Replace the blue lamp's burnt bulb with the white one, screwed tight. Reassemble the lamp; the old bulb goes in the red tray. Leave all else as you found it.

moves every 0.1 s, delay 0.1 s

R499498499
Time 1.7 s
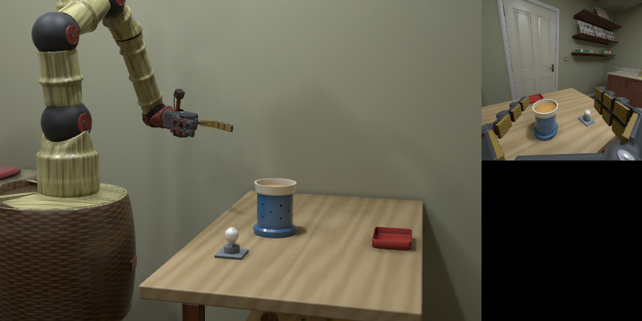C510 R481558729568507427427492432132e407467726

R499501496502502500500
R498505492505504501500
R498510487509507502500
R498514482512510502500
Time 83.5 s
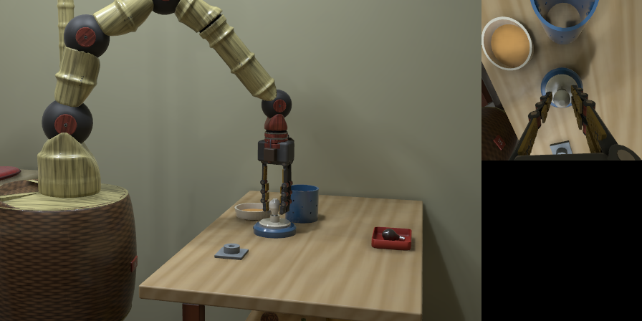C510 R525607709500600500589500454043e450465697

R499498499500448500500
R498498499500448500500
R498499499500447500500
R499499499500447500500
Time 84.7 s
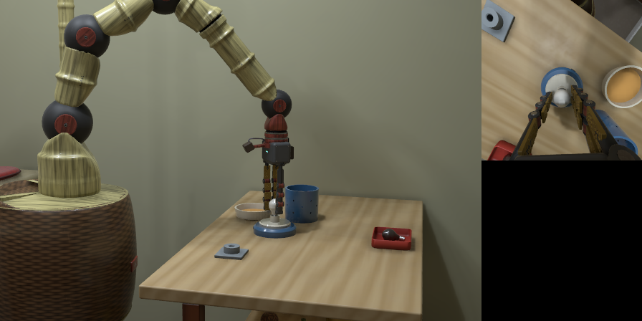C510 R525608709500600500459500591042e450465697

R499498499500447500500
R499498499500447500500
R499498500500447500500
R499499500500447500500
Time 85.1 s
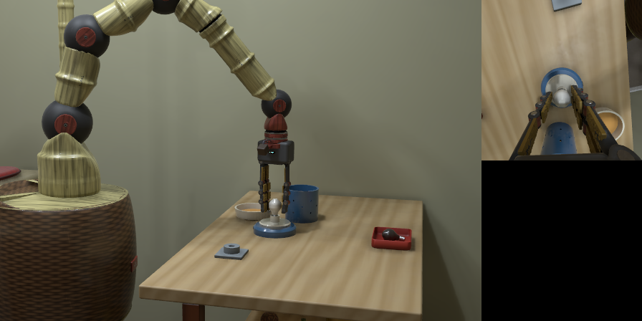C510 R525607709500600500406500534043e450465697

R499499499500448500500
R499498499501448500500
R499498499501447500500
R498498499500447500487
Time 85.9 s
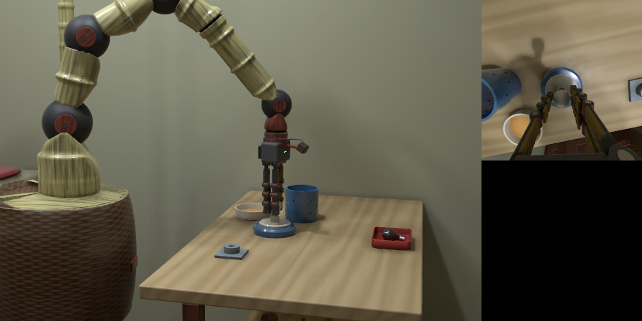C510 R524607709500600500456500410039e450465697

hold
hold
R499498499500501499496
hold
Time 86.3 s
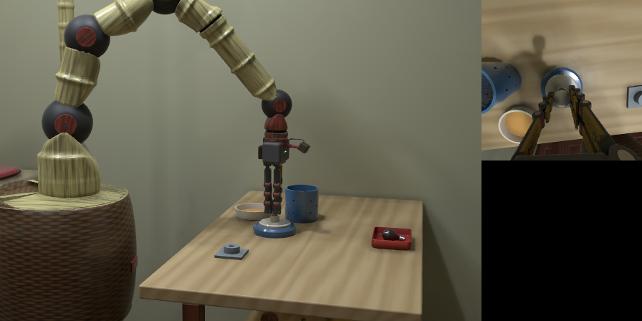C510 R525607709500600500465500406032e450465697

R499498499500500500500
hold
hold
R498499499500520500500
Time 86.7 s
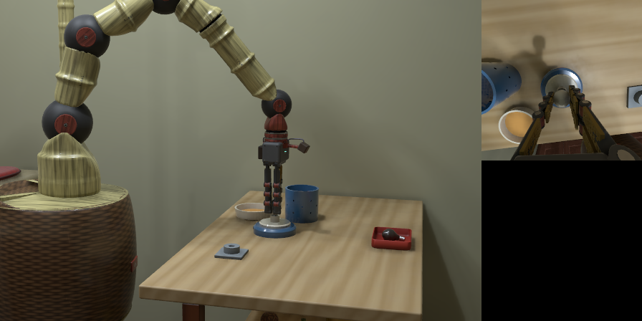C510 R525607709500600500465500406032e450465697

R499499499500541500500
R499499499500549500500
R499499499500549500500
R499499499500549499500
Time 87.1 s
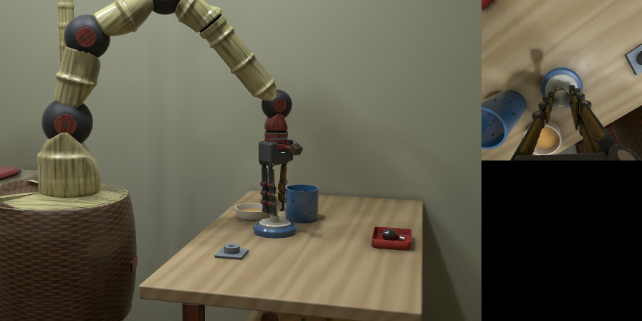C510 R525608709500600500419500441032e450465697

R499499499500549499500
R499499500500549500500
R499499500501549499500
R499499500500548499500
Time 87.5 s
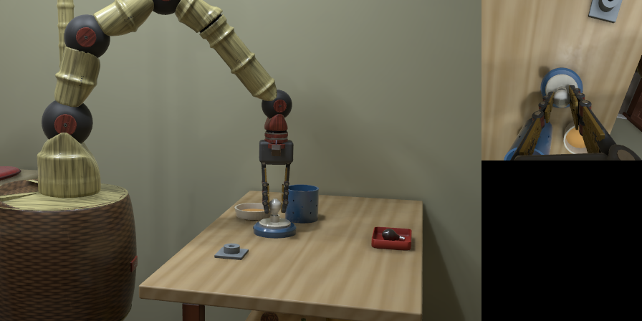C510 R525608709499600500401500510032e450465697

R499499499500549500500
R499499499500549500500
R499499499500549499500
R499499500500549499500
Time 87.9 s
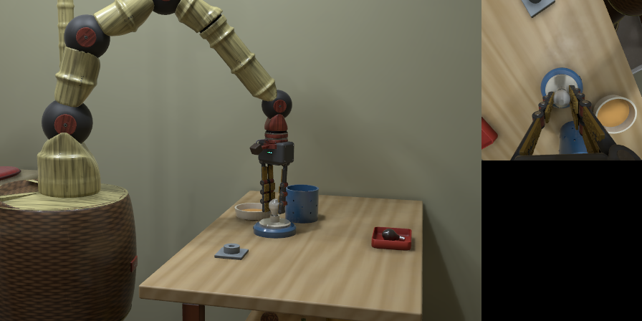C510 R524608709499600500433500574032e450465697

R499499500500548499500
R499499499500545500500
R499499499500541500500
R499500499500537500500
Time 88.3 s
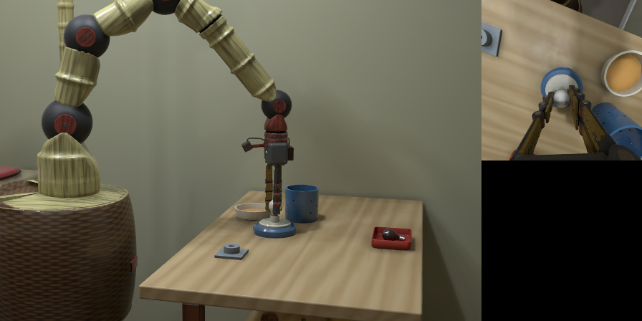C510 R524608709500600500496500600032e450465697

R499500499500533499500
R499500499500528499500
R499500499500523500500
R499500499500516500500
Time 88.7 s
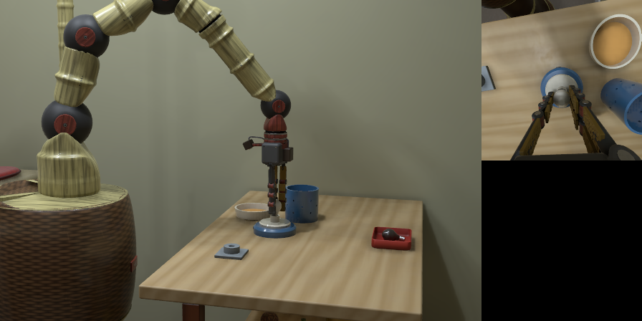C510 R524608709500600500537500593033e450465697

R499500499500510500500
R499500499500505500500
hold
hold
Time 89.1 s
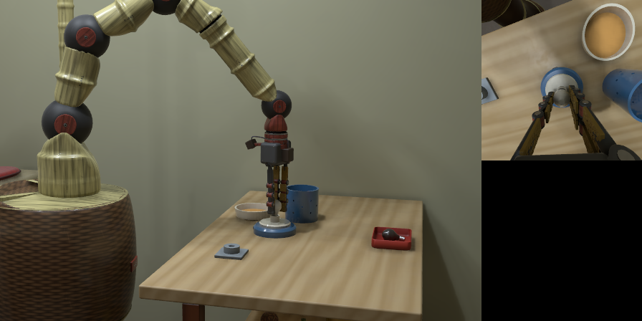C510 R525608709500600500551500586032e450465697

R499498499
hold
hold
hold
R499498499500500500511
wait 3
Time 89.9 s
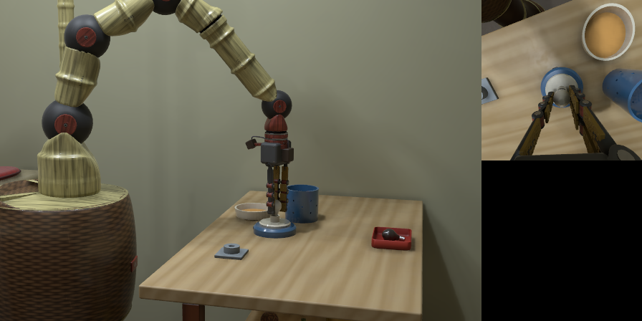C510 R525608709500600500551500586034e450465697

hold
hold
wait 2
R498494500500497500540
R498488500500494500540
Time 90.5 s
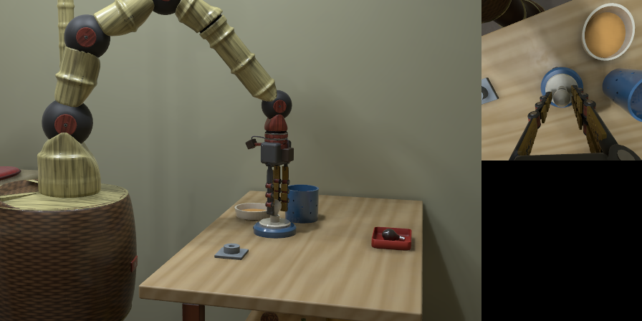C510 R525608709500600500551500586044e450465697

R499479499501490500540
R499473499501486500540
R500471502500484499540
R502474506500484498540
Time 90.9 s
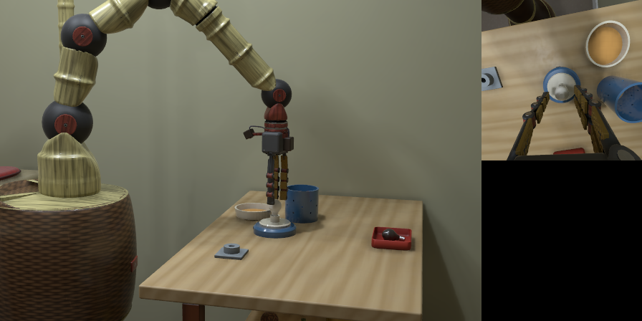C510 R524599709500600500535500594060e446462696

R506481512500484497540
R510488518500485495540
R512494524500485493540
R513497528500485492533
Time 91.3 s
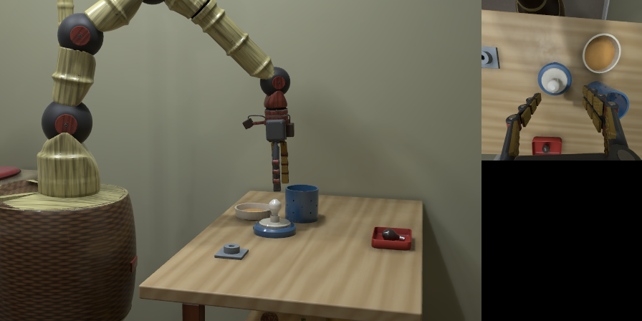C510 R527592714505600501515499599091e442459698

R514499529501485491500
R514499529501486491500
R513500529501486491500
R514500529501485491500
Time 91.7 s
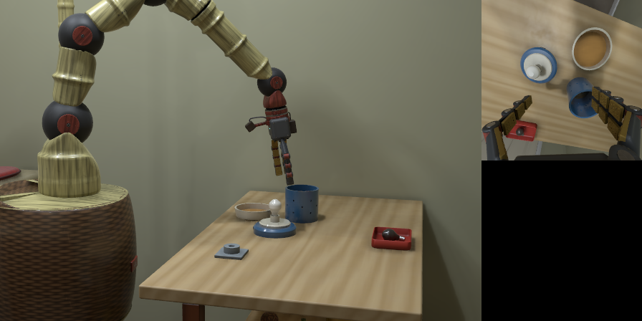C510 R534592729518598504490498599124e442460702

R514499529501486491500
R513499527501487492500
R509499520501490494500
R505499512501493496500
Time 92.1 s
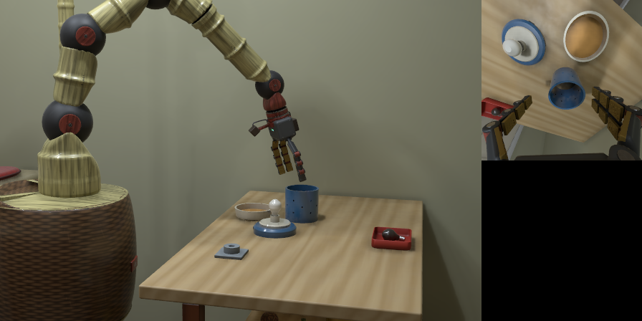C510 R540593741528596509470500595124e443461706

R502498505
hold
R499498499501500499500
R499498499
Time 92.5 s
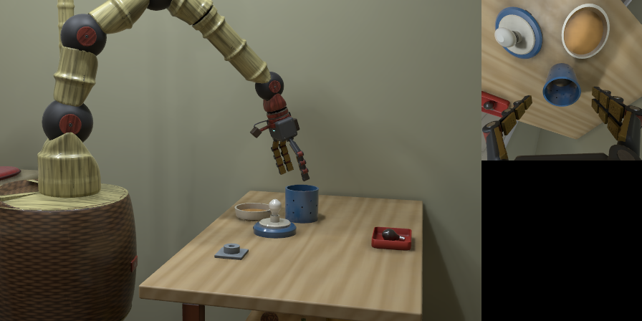C510 R542593743530595511466500594124e443462707

hold
R499499499500500500497
R501504500
R503510500
R506519501
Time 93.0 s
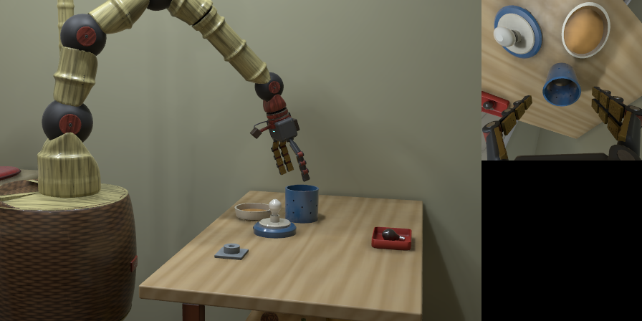C510 R542594744530595511466500594124e444463707

R508525502
R507528503
R507525502
R505518501
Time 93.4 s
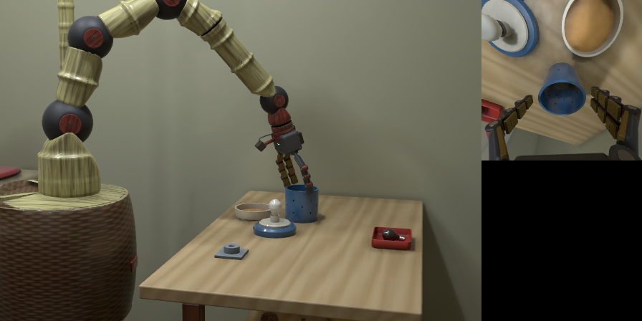C510 R545605745530595511466500594121e451469710

R503511500501500499472
R501505500
hold
R499499500500500500500
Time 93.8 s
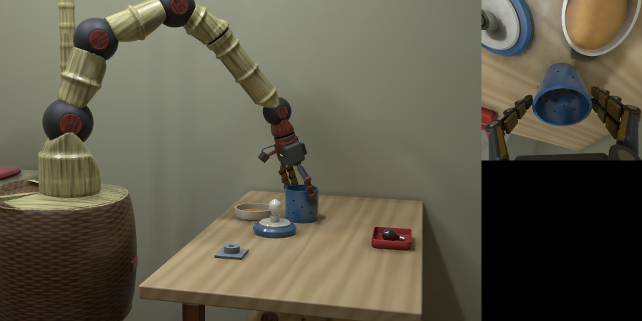C510 R547611745530595511466500594121e455473711

hold
hold
hold
hold
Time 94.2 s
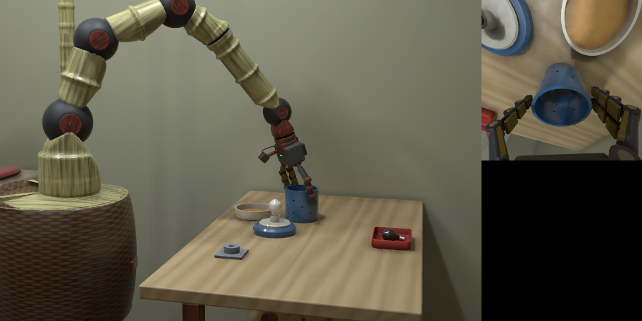C510 R548612746530595511466500594121e455473712

hold
hold
hold
hold
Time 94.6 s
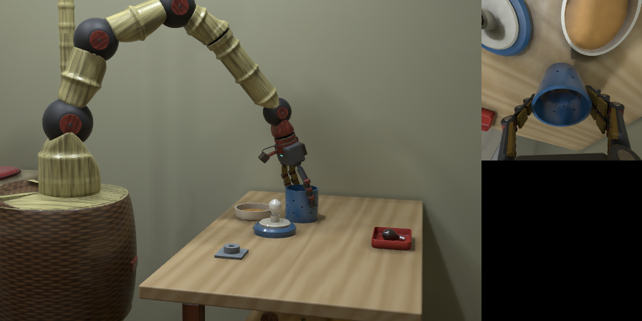C510 R548612746530595511466500594100e455473712

R499493499
R499486499500500500492
R499472499
R498461499
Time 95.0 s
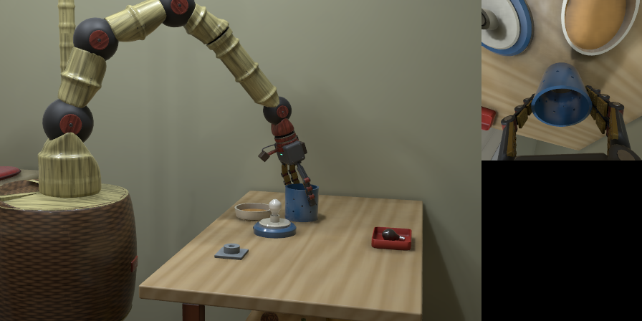C510 R548610746530595511466500594099e454472711

R498451498
R497449494500501500500
R490454483500503500500
R482465471500504500500
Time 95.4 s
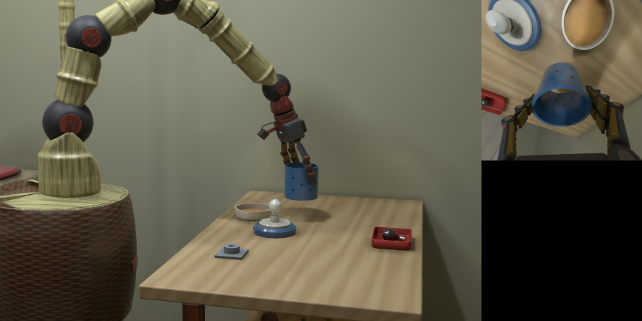C510 R547592745530595511466500594099e446463708

R477480462500505500500
R474492457500507501500
R473498455499507501500
R473498456499507500500
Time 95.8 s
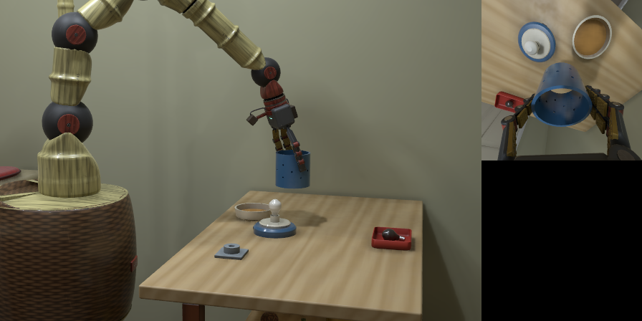C510 R538583730531595509473499596099e434455700

R475498460499506500500
R478499466500506500500
R485498475500504501500
R491498485499502501500
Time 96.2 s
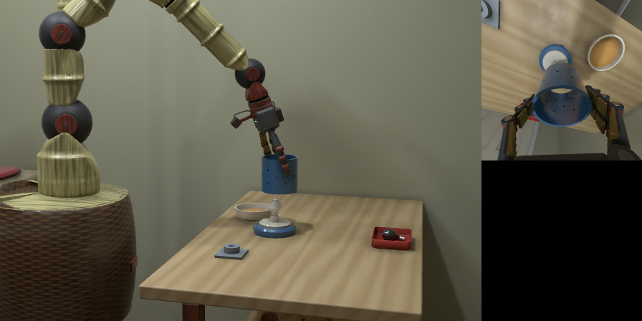C510 R528583713532594506482499598099e425451694

R495498493
hold
R499497499
hold
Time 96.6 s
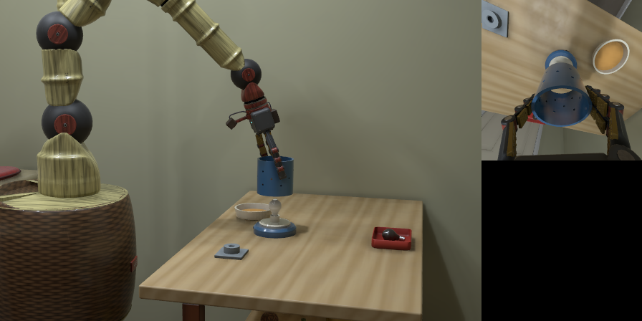C510 R526583709531595505484500599099e424451693

hold
hold
R499503499
R499511499
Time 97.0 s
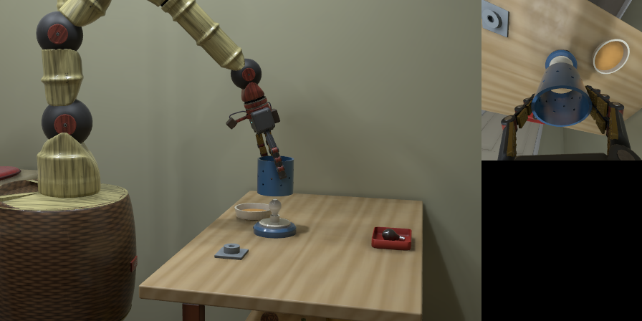C510 R526583709531595505484500599099e424451692

R499524498
R499533498
R498535499
R498529499
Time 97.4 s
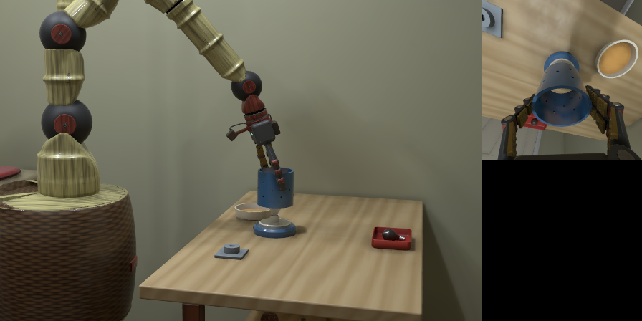C510 R526591709531595505484500599099e430455693

R497520499
R497512499
R498508499
R499506499
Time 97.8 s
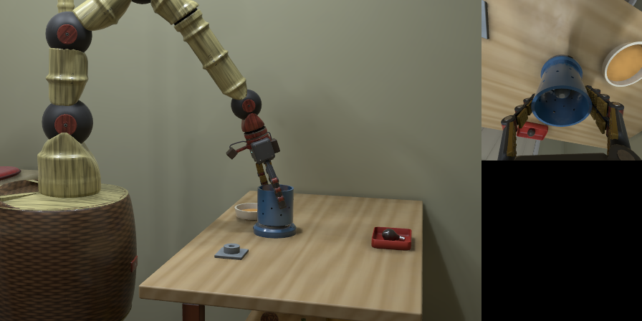C510 R526604709532595505484500599099e436459694

hold
R499499500
hold
hold
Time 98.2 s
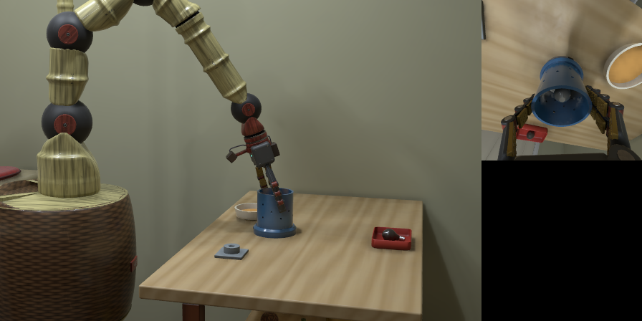C510 R526606709531595505484500599099e437460695

R499498499
hold
hold
hold
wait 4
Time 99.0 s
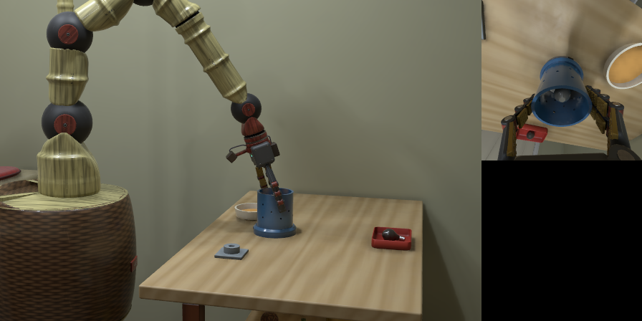C510 R526606709531595505484500599099e437460695

R499498499500500500523
hold
hold
hold
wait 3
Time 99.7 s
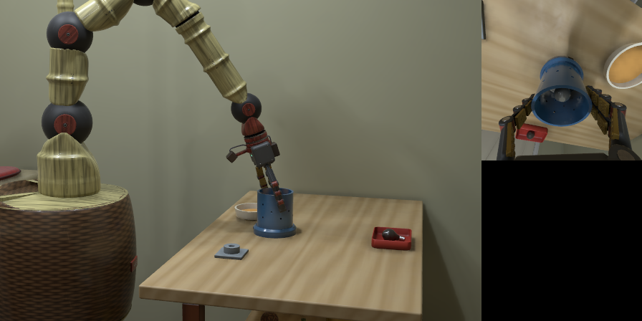C510 R526606709531595505484500599106e437460695

hold
hold
hold
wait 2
R497494499500500500510
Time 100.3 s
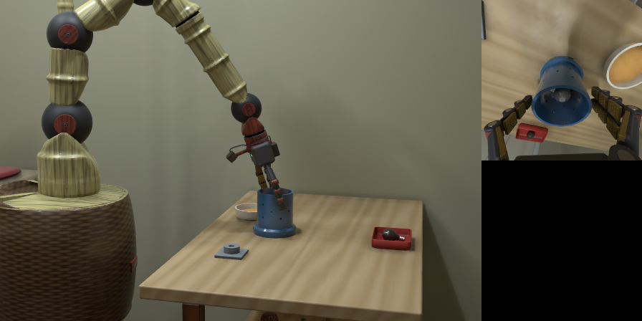C510 R526606709531595505484500599122e437460695

R495488499
R491476499
R487468500
R484467512500497500500
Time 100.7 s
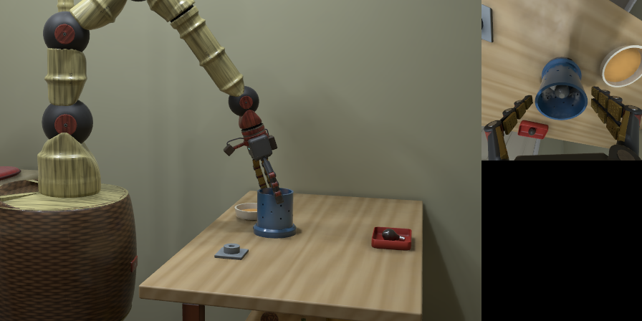C510 R524599709532595505484500599123e433457694

R481475526500494500500
R482487539500491501500
R483498546500489501500
R485503549500489501500
